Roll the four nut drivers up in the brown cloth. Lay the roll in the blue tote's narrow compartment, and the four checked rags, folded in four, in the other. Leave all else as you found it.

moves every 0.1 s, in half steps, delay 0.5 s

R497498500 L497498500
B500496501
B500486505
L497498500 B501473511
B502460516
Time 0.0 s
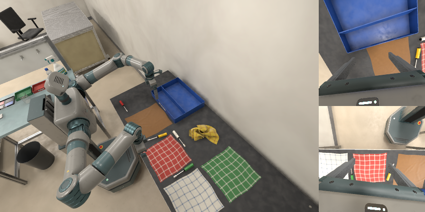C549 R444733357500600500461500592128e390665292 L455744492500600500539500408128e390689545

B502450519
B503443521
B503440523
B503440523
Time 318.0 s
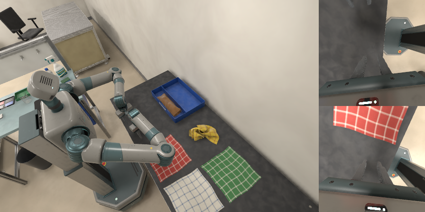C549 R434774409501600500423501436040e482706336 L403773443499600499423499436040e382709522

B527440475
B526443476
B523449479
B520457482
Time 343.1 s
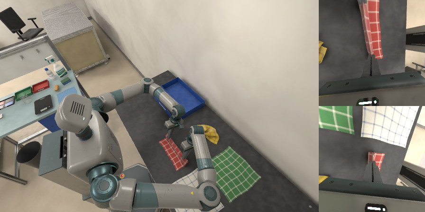C549 R506773363467592481421461453002e522704292 L483773403467592480420462453002e447708479

R522516512491500511500 L521518513494500511500
R520516512494500508500 L520516512496500510500
R517512509496500507500 L515512510499500507500
R511508506 L513508507499500504500
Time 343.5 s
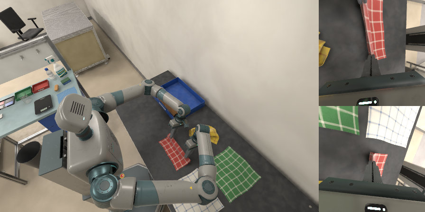C549 R510777365459588476424453455002e522706298 L486777405460588475424453455002e448710476

R508504503499500501510 L508504506499500501510
R504502501
L501500501500500500500
hold
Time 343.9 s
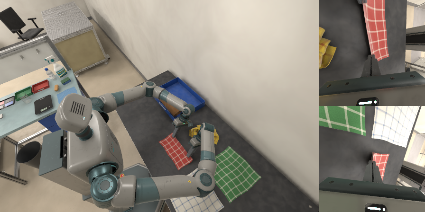C549 R514780367454584473427446457002e520708305 L490780407454584472427447457002e451712473

R499498499500500500506 L499498499500500500506
R500498500 L500496500
R501496501 L503496500
R503496503 L504496501
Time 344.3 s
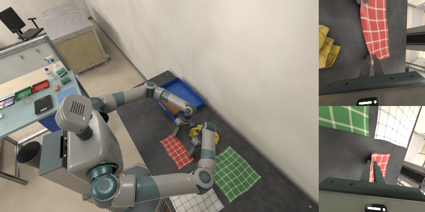C549 R515781368453584472428446458012e520708307 L491781408453584472428446457012e451712472

R504494501 L503496500
L501496501
hold
hold
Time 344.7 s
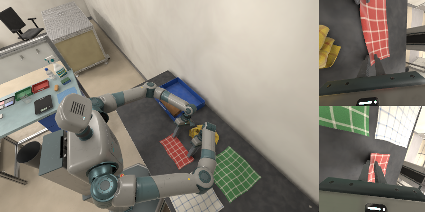C549 R515781368453584472428445458018e520708308 L492781408453584472428445457018e451712472

hold
R501496501501500499503 L501496501501500499503
R506492503503500497504 L507492504503500497504
R513488507504500493500e506482506 L514486509504502493500
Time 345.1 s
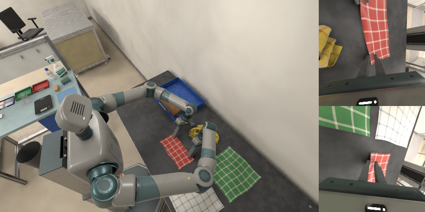C549 R516780369453584472428445458018e520708308 L492781409453584472428445457018e452712472

R518482510506500489503 L518482510507500490503
R521476510509500486500 L518478510509498486500
R520472509510500482503 L514476509514494483503e500472514
R521468502512500480500 L507474507517486483500e497468520
R518466496513500479500 L500474503521476485500
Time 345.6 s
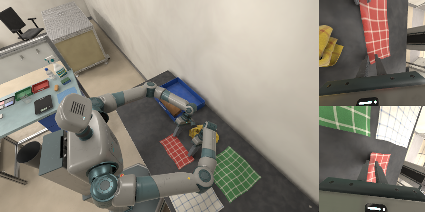C549 R517780369454585473427447457022e520707308 L494780410454585473427447457022e452711472

R519470487510500482500 L494476503523468489500
R517472483510500485504 L489480500521464490504
R517476480507500487500 L487484498518462493500
R517478480507500487500 L486486500517462495500
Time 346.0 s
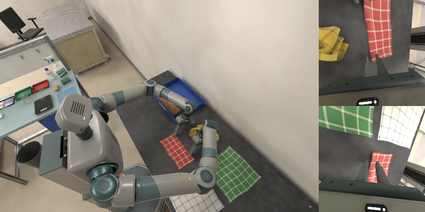C549 R521775371463590478422457454028e522702305 L496776411463590478424457451028e452707474

R514480480506500489500 L484490498516460496500
R514482480506500489503 L484492498516460496504
R514482480507500490500 L483496497514460495500
R513482482507500490500 L483498497514460495500
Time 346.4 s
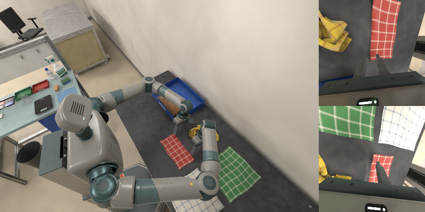C549 R525771369472595484418468452032e524698297 L495773412473595484434469432032e449703478

R513482482507500487500 L482498496513460493500
R512482483507500487500 L482500496511460494500
R510482482506500489500 L480500494511460494500
R510482485506500489500 L479500496511458494504
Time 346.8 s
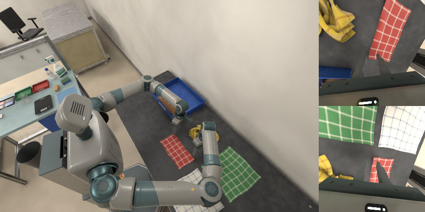C549 R527768366479597487417475451035e524696291 L493772412479597487452478415036e447702480

R510484485504500490500 L479500496510458493500
R510486485506500492503 L477502494510458493500
R510486485506500492500 L477504494509460494500e493504504
R509486483506500492500 L476504493509460494500
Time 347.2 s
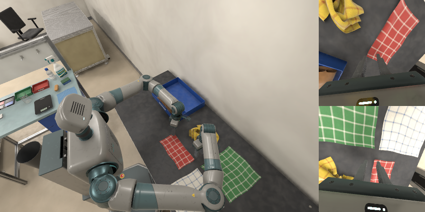C549 R530765363486599492415483450035e525694285 L490772411485598490473486405036e445702482

R509488486506500492500 L476504493509458494500
R509488486504500493500 L475506491509458494503
R507490487504500493500 L475508491507458496500
R506490486504500493500 L475510491506458494500
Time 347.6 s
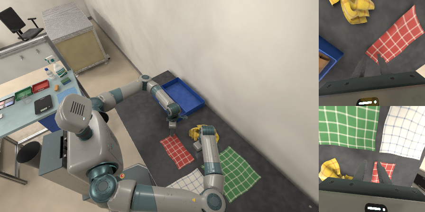C549 R532763360491599495414490450038e524693280 L487772410491599494497493400040e443704483

R506494486503500494500 L475510491506458494500
R504494487503500494500 L475512491506458494500
R502496490501500496500 L476512493504466496500
R500496492 L483508494503474497503
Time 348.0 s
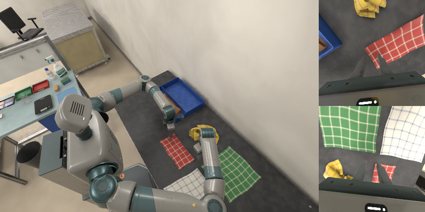C549 R534761358496600498414495449038e524692275 L483774409495600497522498402043e442705484

L489504497501484499500
R500498497
L496500499
hold
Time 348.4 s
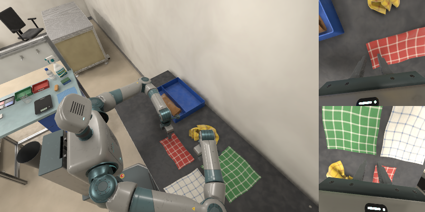C549 R535760356499600500414499449038e523691272 L479776407499600499545500411043e441709483

hold
hold
hold
L499510496497500497494
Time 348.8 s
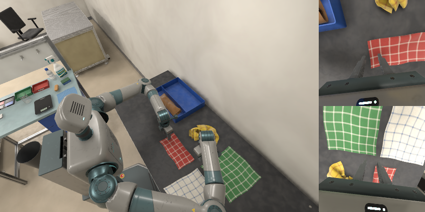C549 R535760355500600500414500449038e523691271 L478777407500600500551500414046e440710483

L501524493493500496492
L499532493
L499532496
L499526499499500499500
L500522500
L499514499
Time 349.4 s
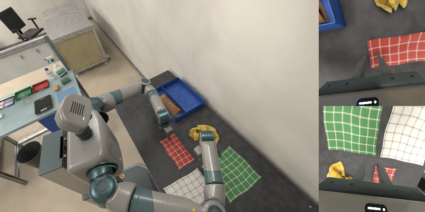C549 R535760355500600500414499449038e523691271 L478778406501600499551498414038e439712483

hold
hold
hold
hold
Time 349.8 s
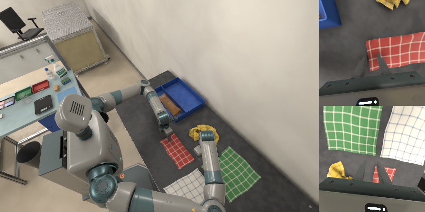C549 R535760355500600500414500449038e523691271 L478783406502600497551496414038e437715483

L500500500
L500504500
L499506499
L499506499
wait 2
L497504500
hold
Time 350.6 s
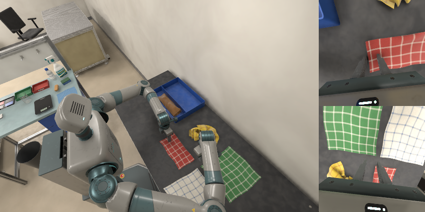C549 R535760355500600500414500449038e523691271 L478785406502600497551496414038e437716483

hold
L499502499500500500496
hold
L500504497500500500496
L501504496
L500504494500500500495
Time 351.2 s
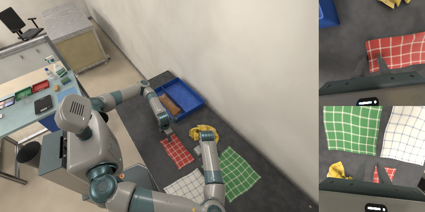C549 R535760355500600500414499449038e523691271 L478785406502600497551496414038e437716483

L500504494
L500504494500500500496
L501504493
L501504493500500500494
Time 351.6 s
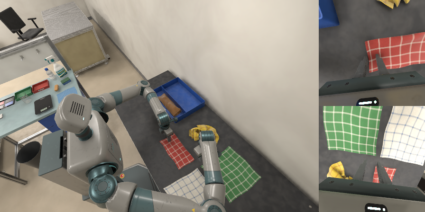C549 R535760355500600500414500449038e523691271 L478785405502600496551496414030e437716483

L501504493
L503504492500500500495
L503504492499500499500
L503504489499500499495
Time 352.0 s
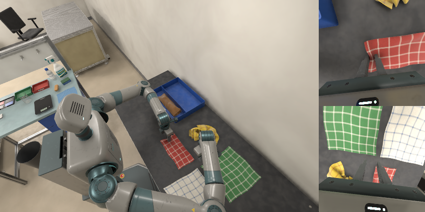C549 R535760355500600500414500449038e523691271 L479785405502600496551496414022e438716482

L503502489
L502504487497500500496
L502504490
L500506489
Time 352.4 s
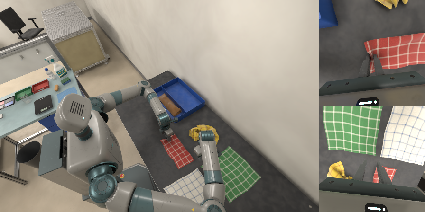C549 R535760355500600500414500449038e523691271 L479784404502600497551496414014e439716481

L500504489496502499500
L502504487
hold
L499502493
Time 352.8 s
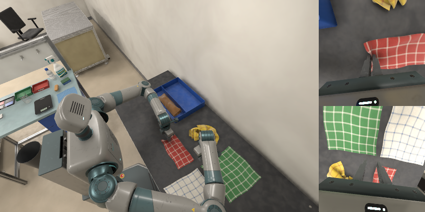C549 R535760355500600500414499449038e523691271 L480784403503600496551495414007e439716481

hold
L497504497
L497504497
hold
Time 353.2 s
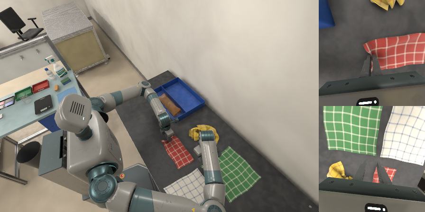C549 R535760355500600500414499449038e523691271 L480784402503600495551494414007e439716481

L496502499500500500495
hold
L496502499
hold
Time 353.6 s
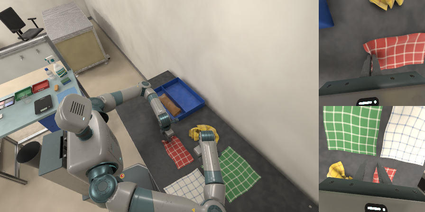C549 R535760355500600500414499449038e523691271 L481784402503600494550493414005e439717481

hold
L496498499
L496494499501500501500
L496488499503500503500
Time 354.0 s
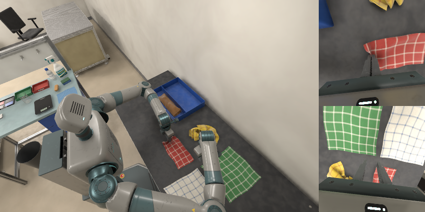C549 R535760355500600500414500449038e523691271 L481784402504600494551493414003e439717481

L499482499
L499478499504500501500
L500474497504500501500
L500468494504500501500
L501462493504500501500
L504458490503500503500
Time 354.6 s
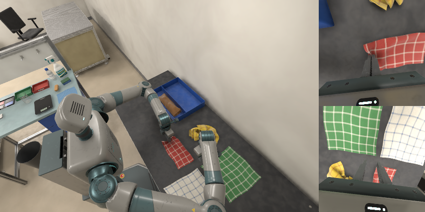C549 R535760355500600500414499449038e523691271 L480783402503600495551495414002e440716480

L504458490504500504500
L507458487
L506460486
L506466486
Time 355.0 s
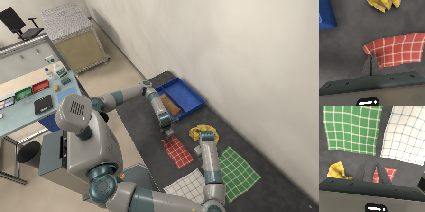C549 R535760355500600500414499449038e523691271 L481778401502600498551497414002e443713479

L503474489
L501484493
hold
hold
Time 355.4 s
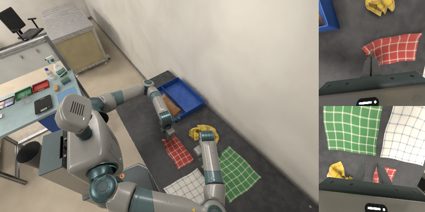C549 R535760355500600500414499449038e523691271 L482771399500600499551499414002e448710477

hold
L501488496
L504476490
L509458483
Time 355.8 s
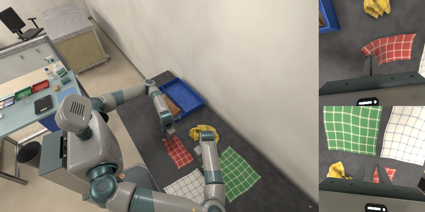C549 R535760355500600500414499449038e523691271 L483768397500600499551499414002e450708475

L512444478
L517428475e540446478
L519416473e544416482
L517406480e540402486
L514400489e528412492
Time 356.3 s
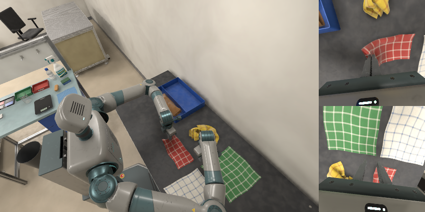C549 R535760355500600500414499449038e523691271 L484766396500600499551499414002e452707474

L513396499e520408495
L511392506e513398499
L515390510e507398501
Re500502503 L520392514e501410501
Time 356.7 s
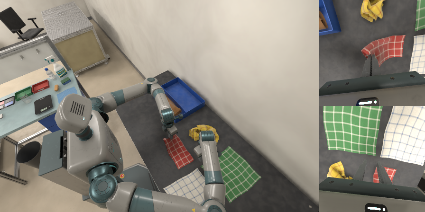C549 R535760355500600500414499449038e523691271 L487754392500600500551500414002e459695471

L528396523501500501500e494406506
L535404533e487410510
L536418554
L532436575
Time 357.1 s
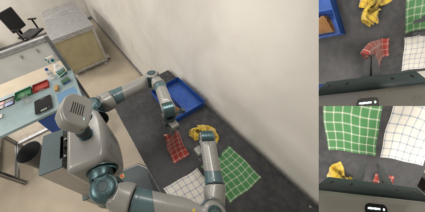C549 R535760355500600500414499449038e523691271 L489736392500600500551500414002e461678471

L524450594
L520460603e444462552
L516468608e440464553
L513474608e441476552
